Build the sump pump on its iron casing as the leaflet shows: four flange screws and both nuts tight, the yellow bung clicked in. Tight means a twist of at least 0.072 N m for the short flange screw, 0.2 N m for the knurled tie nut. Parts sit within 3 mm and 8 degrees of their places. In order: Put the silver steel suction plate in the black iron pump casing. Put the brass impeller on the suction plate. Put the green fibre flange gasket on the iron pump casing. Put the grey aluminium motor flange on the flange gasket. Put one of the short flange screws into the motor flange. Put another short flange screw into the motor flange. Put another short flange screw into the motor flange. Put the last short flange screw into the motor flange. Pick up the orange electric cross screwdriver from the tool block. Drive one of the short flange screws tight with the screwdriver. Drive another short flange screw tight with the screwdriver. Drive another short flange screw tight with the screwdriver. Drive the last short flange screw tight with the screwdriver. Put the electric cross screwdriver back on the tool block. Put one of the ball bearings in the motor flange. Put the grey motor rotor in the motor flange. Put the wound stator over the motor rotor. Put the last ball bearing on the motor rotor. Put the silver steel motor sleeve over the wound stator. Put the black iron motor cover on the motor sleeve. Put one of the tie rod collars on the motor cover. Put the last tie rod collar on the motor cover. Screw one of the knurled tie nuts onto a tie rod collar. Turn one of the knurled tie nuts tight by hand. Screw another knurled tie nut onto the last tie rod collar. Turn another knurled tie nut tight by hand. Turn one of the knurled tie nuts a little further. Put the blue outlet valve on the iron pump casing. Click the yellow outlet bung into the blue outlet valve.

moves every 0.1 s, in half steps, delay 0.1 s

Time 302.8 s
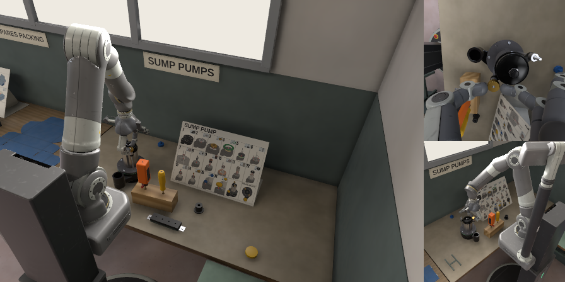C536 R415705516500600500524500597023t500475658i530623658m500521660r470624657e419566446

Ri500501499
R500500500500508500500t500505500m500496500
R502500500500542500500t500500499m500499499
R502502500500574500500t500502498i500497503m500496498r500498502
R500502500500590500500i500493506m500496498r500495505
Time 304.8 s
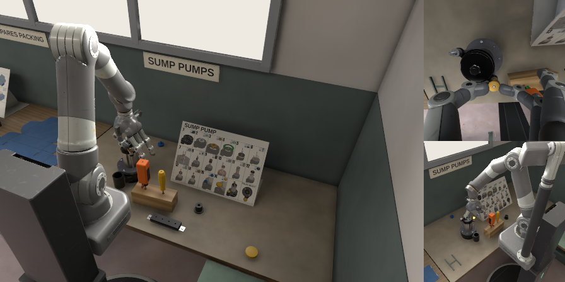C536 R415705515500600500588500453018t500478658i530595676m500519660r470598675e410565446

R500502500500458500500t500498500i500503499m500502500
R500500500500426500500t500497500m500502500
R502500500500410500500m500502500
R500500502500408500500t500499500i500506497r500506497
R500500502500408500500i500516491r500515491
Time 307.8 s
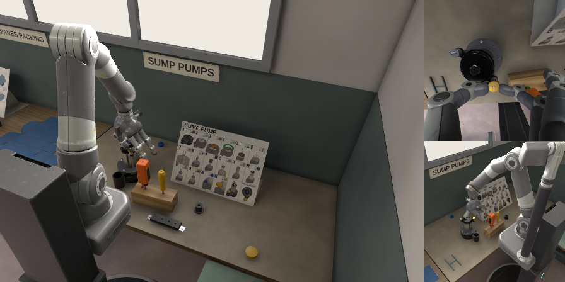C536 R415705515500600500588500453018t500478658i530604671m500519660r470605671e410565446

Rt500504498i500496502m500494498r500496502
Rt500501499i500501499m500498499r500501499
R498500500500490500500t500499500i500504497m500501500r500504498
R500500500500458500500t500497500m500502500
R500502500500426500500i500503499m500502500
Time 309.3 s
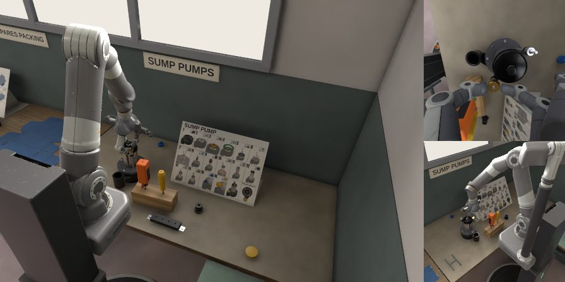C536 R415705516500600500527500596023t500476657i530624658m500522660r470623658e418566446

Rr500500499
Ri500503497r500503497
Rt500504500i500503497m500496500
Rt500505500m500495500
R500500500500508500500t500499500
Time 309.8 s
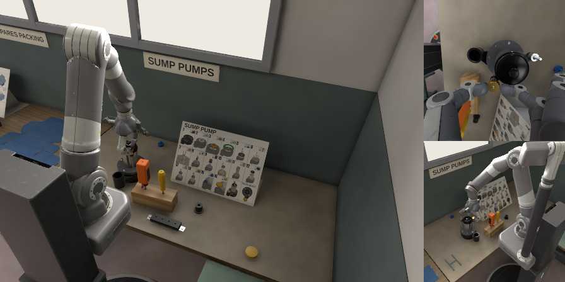C536 R415705516500600500525500597020t500477658i530621660m500520660r470620661e418566446

R502500500500540500500t500500499m500499499
R502500500500574500500t500502498i500502498m500496497r500503498
R502500498500590500500t500503499i500499500r500499500
R500500498500592500500i500498502m500496499r500498502
R500500498500592500500t500504499i500498502r500494505
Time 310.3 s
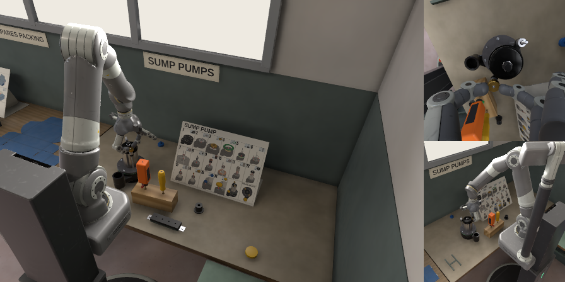C536 R415705516500600500574500568018t500477657i530617664m500519659r470619661e415565446

R500500498500592500500i500498502m500494498r500492506
R500500498500594500500t500505498i500496503m500493497
R500502498500594500500i500495504m500492497r500494504
R500502498500592500500i500496503r500492505
R498502498500584500500i500497502r500492505
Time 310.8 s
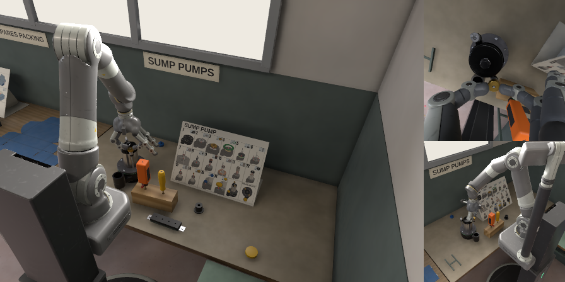C536 R415705515500600500599500484018t500478658i530611668m500519660r470610668e411565446

R498502498500552500500i500497502r500493504
Rr500494503
R498502500500502500500
Ri500499501r500495502
hold
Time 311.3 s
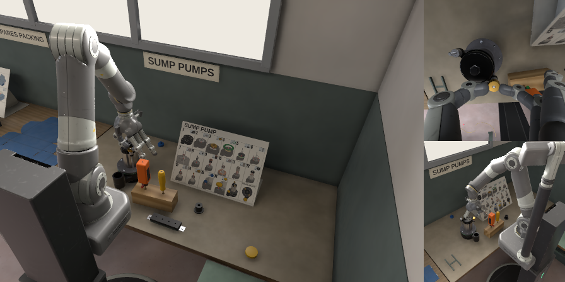C536 R415705515500600500588500453018t500478658i530608670m500519660r470600674e410565446

Rt500504498m500494498
Rt500501499m500498499r500501500
R500502498500490500500t500499500i500502499m500501500r500503499
R500502500500458500500t500497500m500502500
R500500500500424500500
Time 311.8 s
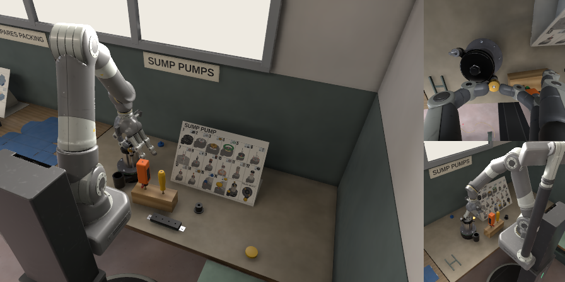C536 R415705515500600500591500459018t500477658i530607671m500519659r470600674e411565446

R500500502500410500500t500499500m500502500
R500500502500408500500
R500500502500408500500i500505496m500501500r500508495e520502500
R500500500500406500500i500509493r500515491
R502498500500408500500i500510492r500516490
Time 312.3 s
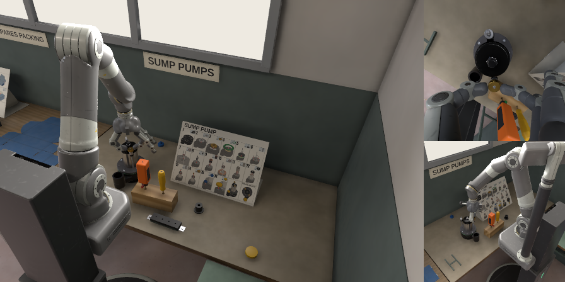C536 R415705516500600500590500544023t500476658i530610669m500521660r470604672e415565446

R500498502500408500500i500510492r500513490
R498500502500406500500i500508494r500509493
R500500500500414500500
R500500500500448500500i500503497
Rr500505496
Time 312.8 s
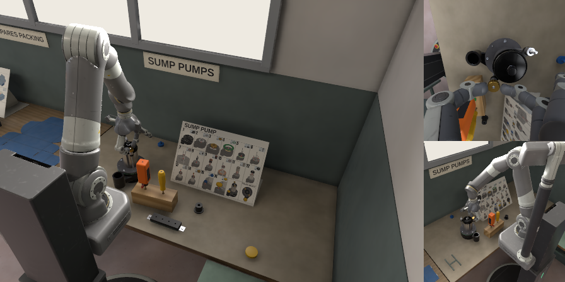C536 R415705516500600500527500596023t500476658i530623658m500522660r470620661e418566446

hold
Ri500501499
Rt500504500m500496500
Rt500505500r500501499
R500500500500508500500t500505500m500495500
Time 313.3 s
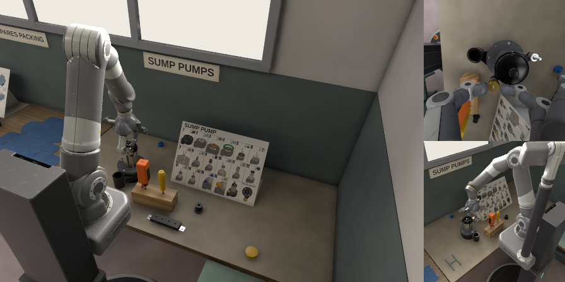C536 R415705516500600500525500597020t500477658i530624657m500520660r470624657e418566446

R502500500500540500500t500500499m500499500
R502502500500574500500t500502498i500498502m500496498r500497502
R500502500500590500500i500495505r500494505
R500500500500594500500t500503499i500493506m500495498r500493506
R500500498500592500500i500492506r500492506
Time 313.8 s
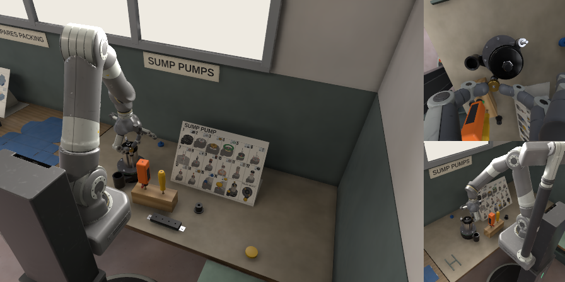C536 R415705516500600500574500568018t500478658i530622660m500519660r470621660e415565446

R500500498500592500500r500492506
R500500498500592500500t500504499i500493505r500492505
R500502498500592500500t500504498i500492505m500494497r500492505
R500502498500592500500t500505498i500492505m500492497r500492505
R500502498500586500500i500492505r500492505
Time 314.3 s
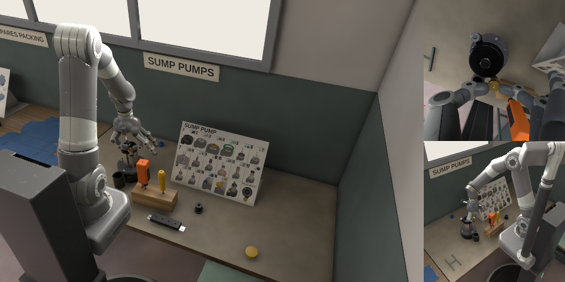C536 R415705515500600500599500484018t500478658i530609668m500519660r470608669e411565446

R498502498500552500500i500492505r500492505
R498502498498518500500i500492505r500492504
Ri500493504r500494503
Ri500495502m500492496r500495502
R500500500500500500500
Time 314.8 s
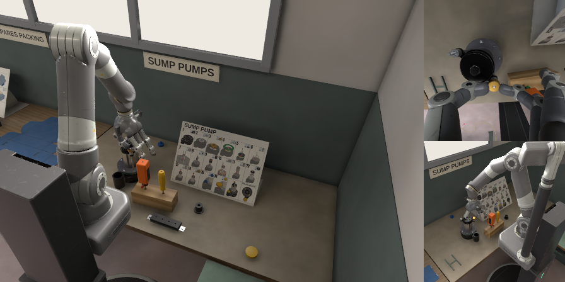C536 R415705515500600500588500453017t500478658i530598675m500519660r470598675e410565446

Ri500498501
hold
hold
R500500500500498500500i500499500m500493497
R498502498500490500500t500502499m500497499
R500502500500458500500t500499500i500501500m500501500
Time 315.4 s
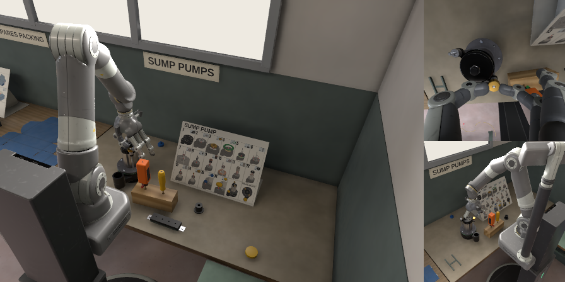C536 R415705515500600500589500455018t500478658i530595676m500519660r470595676e410565446

R500502500500424500500t500498500m500502500
R500502500500410500500t500497500m500503500
R500500500500408500500
R500500502500408500500
R500500502500406500500i500513492r500514493
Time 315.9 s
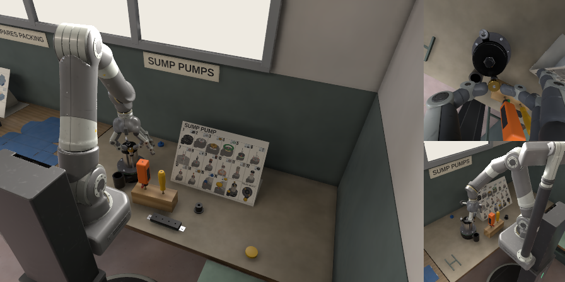C536 R415705515500600500594500535023t500475658i530596676m500522660r470595676e413565446

R500500502500406500500t500501500i500520488r500520489
R500498500500408500500i500520487r500519488
R500498500500408502500i500514490r500515489
R500500500500414500500i500509492r500511492
R500500500500448500500i500506495r500507494
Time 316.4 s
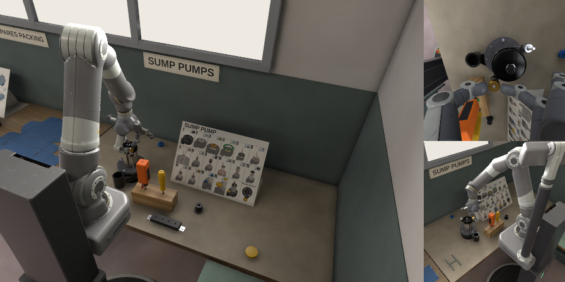C536 R415705516500600500532500595022t500476658i530621660m500522660r470621660e417566446

Ri500503497r500503497
R500500500500498500500i500505496r500502498
R500500500500500500500r500503497
R500500500t500504500i500502498m500496500r500504496
R500500500500502500500t500505500i500501499m500495500
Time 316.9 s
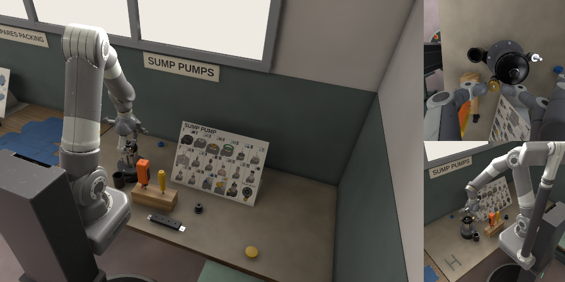C536 R415705516500600500524500597021t500477658i530624657m500521660r470621661e417566446

R502500500500510500500t500505500m500495500
R502500500500540500500t500500499m500499499
R502502500500574500500t500502498i500497502m500496498r500503497
R500502500500590500500i500494505m500495498r500499500
R500502500500592500500t500503498i500493506r500498501
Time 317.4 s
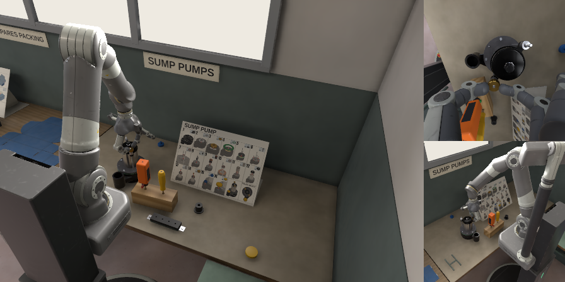C536 R415705515500600500567500574018t500478658i530622659m500519660r470618663e415565446

R500502500500594500500i500492506r500499501
R500502500500594500500t500504498i500492506m500495498r500501500
R500502500500592500500i500492506m500494498r500500499
R500502498500592500500t500505498i500492505m500493497r500497502
R498502498500592500500i500492505r500492505
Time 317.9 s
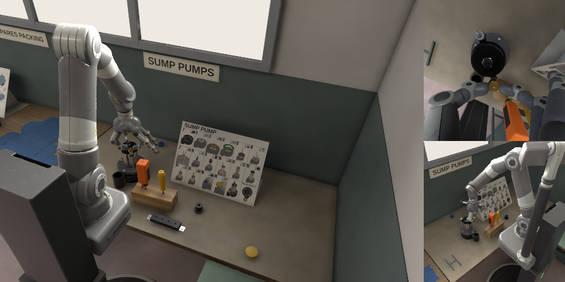C536 R415705515500600500600500493018t500478658i530610668m500519660r470613666e411565446

R498502498500586500500i500492505r500492505
R498502500500552500500i500492505r500492505
R500502500498516500500i500493504r500492505
Ri500496502r500492504
R500502500500500500500
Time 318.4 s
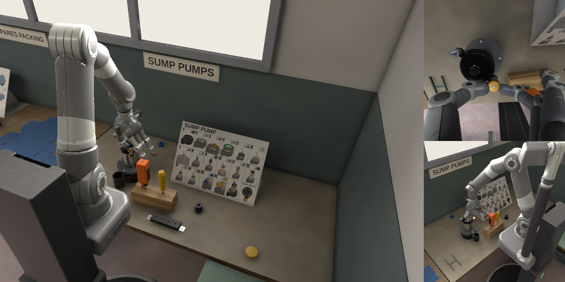C536 R415705515500600500588500453018t500478658i530599675m500519660r470601674e409565447

Ri500498501r500496502
Rt500504498m500494498r500498501
R500502500500498500500t500501499i500499500m500498499r500501500
R500502500500490500500t500499500i500501500m500501500r500502499
R500502500500458500500t500498500m500502500
R500500500500424500500t500497500
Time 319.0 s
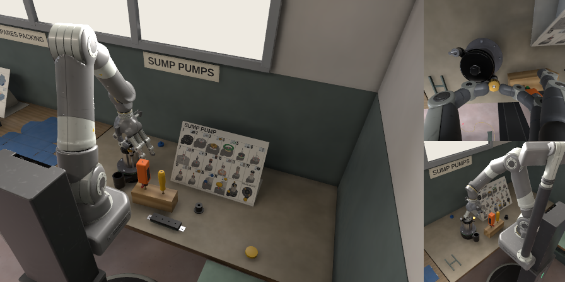C536 R415705515500600500591500460018t500478658i530599675m500519659r470599675e410565446

R500500500500410500500t500498500m500502500
R500500502500408500500i500501499r500502499e520502500
R500500502500408500500i500511493m500501500r500513492
R502500500500408500500i500514491r500516490
R500500500500408500500i500516490r500516489
